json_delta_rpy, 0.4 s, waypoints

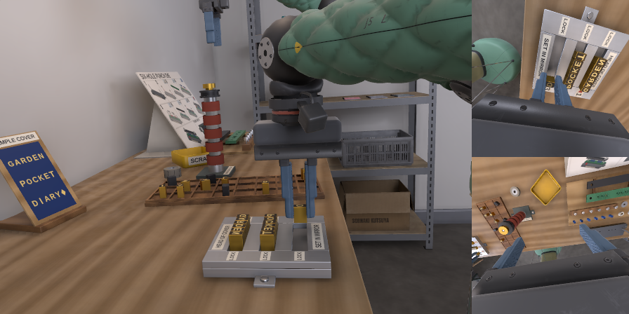R 766 -230 330, 0 0 -100, 0 -100 0, 110. L 587 331 50, 0 0 -100, 100 -6 0, 17. Camera 610 861 234, 11 -97 -20, -99 -10 -7

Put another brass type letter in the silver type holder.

{"right": {"position": {"x": 0.1, "y": 0.3, "z": 0.0}, "rotation": {"roll": 0.1, "pitch": -0.1, "yaw": 0.0}}, "left": {"position": {"x": 1.1, "y": -1.7, "z": 0.3}, "rotation": {"roll": -0.1, "pitch": -0.1, "yaw": 0.6}, "grip": 0.00}}
